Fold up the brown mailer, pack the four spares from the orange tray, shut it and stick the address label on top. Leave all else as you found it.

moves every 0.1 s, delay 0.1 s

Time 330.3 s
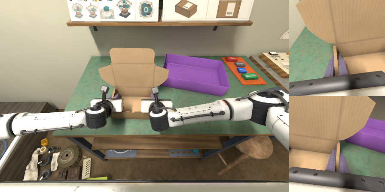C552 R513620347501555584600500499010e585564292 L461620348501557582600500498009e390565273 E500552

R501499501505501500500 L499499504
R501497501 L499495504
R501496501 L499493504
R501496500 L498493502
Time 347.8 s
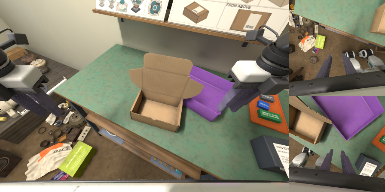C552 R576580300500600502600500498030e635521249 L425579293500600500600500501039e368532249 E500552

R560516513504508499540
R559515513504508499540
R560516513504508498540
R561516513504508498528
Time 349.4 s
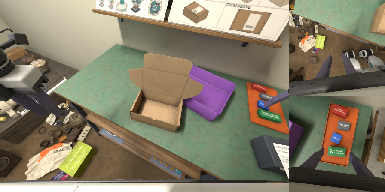C552 R655608318508598519592500462097e639532232 L425579293500600500600500501039e368532249 E500552

R500524498
R500528498500499500500
R500526500
R500521501500500500500
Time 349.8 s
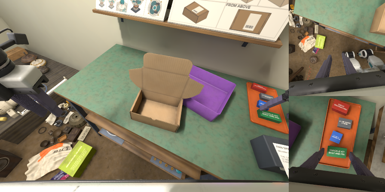C552 R655618317508598519593500463100e639533233 L425579293500600500600500501039e368532249 E500552

R499516500
R500508500
R500502500
hold
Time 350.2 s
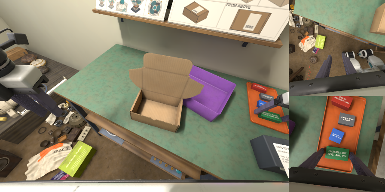C552 R655623317508598519593500462100e639533234 L425579293500600500600500501039e368532249 E500552

hold
R501500500500500500497
hold
R500500500
hold
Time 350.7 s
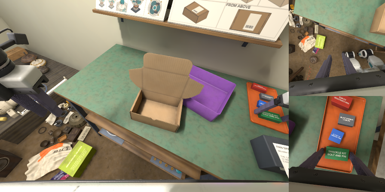C552 R655623317508598519593500462097e639533234 L425579293500600500600500501039e368532249 E500552

R500500500500500500497
hold
R500500500500500500497
hold
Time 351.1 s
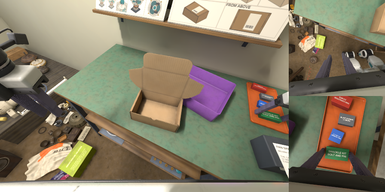C552 R655623317508598519593500462091e639533234 L425579293500600500600500501039e368532249 E500552

R500500500500500500497
hold
R500500500500500500497
hold
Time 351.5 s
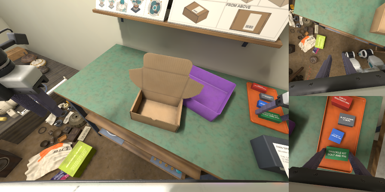C552 R655623317508598519593500462085e639533234 L425579293500600500600500501039e368532249 E500552

R500500500500500500497
hold
R499496500500500500497
R497476499
R492455499
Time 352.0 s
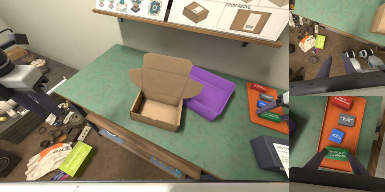C552 R654619317508598519593500462084e639533232 L425579293500600500600500501039e368532249 E500552

R475455496499499500497
R459466494498499501500
R449475493498499501500
R444479492498499501500
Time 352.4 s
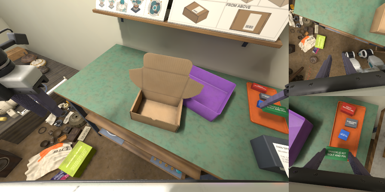C552 R638603315507598518593500463084e639532228 L425579293500600500600500501039e368532249 E500552

R442482491498498501500
R441485491498498501500
R440489493498498501500
R439492495498498502500
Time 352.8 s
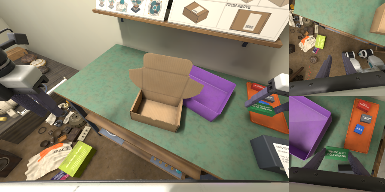C552 R613596311507598516594499466084e639531232 L425579293500600500600500501039e368533249 E500552

R439495499498498502500e495492533 Le499500500
R439498502497498501500e492490540
R440500501e489490543
R441502496498499502500e486492541
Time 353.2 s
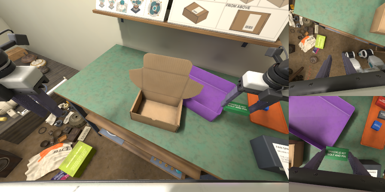C552 R586595310506599513595499468084e635527248 L425579293500600500600500501039e368533249 E500552

R442503489498498502500e485493538
R443504484e482494538
R443504485499499501500e476494542
R443503491e469494546
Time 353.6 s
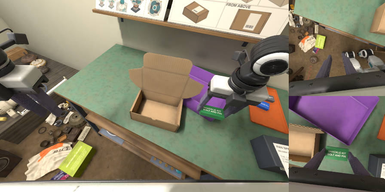C552 R561596305505599511595499470084e626524267 L425579293500600500600500501039e368533249 E500552

R443502501501499501500e462494547
R443501510503499500500e456495546
R443500515503500500500e448495543
R442500518503500500500
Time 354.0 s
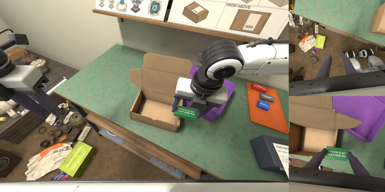C552 R535597307505599514595499470084e606522288 L425579293500600500600500501039e368533249 E500552

R443500519503500500500
R445503518504500500500
R454512515504500500500
R465523512e465510511
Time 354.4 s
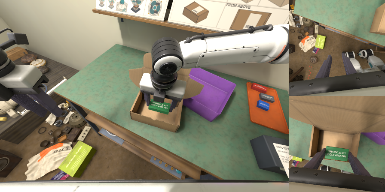C552 R512600314507598518595499470084e582523299 L425579293500600500600500501039e368533249 E500552

R480538508502499500500 Le499496499
R492548504
R498547502
R501538501500500501500
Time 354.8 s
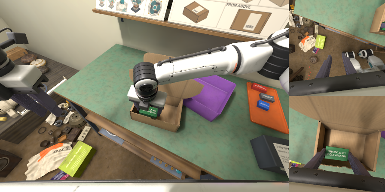C552 R505618316507598520596499470084e573532301 L425579293500600500600500501039e368532249 E500552

R501520500
R501506500
hold
hold
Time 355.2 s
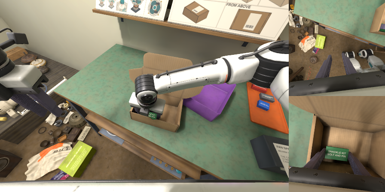C552 R506623316506598520596500470084e573536301 L425579293500600500600500501039e368532249 E500552

R501500500500500500507
hold
hold
hold
R500495500
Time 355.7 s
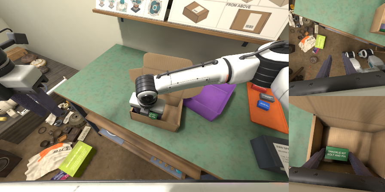C552 R506623316506598520596500471091e574536301 L425579293500600500600500501039e368532249 E500552

R500473500
R501451500e505472499
R507447498e510469497
R515455496e519474494
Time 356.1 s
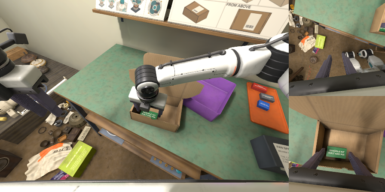C552 R506609316506598520596500470091e577526300 L425579293500600500600500501039e368532249 E500552

R529469492498502500500
R542482489497503501500
R552492486496503501500
R558497485496504501500
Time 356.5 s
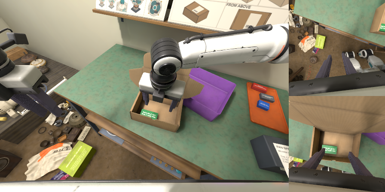C552 R521597312505598517595501468091e595522294 L425579293500600500600500501039e368532248 E500552

R559500485496504501500e554501465
R560500485497503500500e551500459
R560499488497503500500
R559499492497504500500
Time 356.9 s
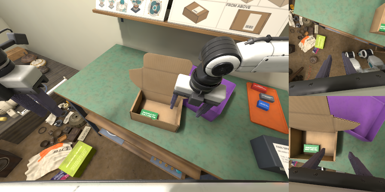C552 R548596306504599513593501463091e620523275 L425579293500600500600500501039e368532248 E500552

R559498501498504500500
R559497509500504499500
R559497515501504498500
R559497518501504498500
